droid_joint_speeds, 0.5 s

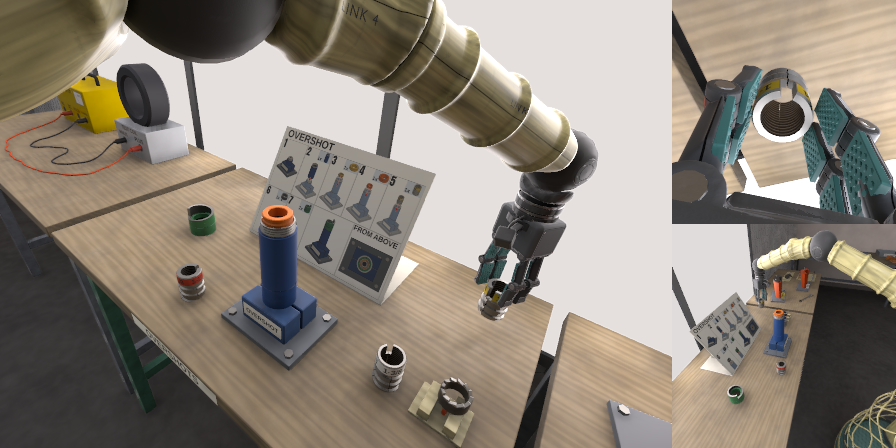R joints 120 35 -37 51 19 -65 2, 719 -917 135, 0 1 -100, 83 55 1, 46. Torso joints 622. Camera 209 -712 520, 83 16 -53, 23 -97 7

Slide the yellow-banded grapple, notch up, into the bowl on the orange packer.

[0.50, -0.40, -0.12, 0.73, -0.08, 0.18, -0.18, 0.71, -0.003]
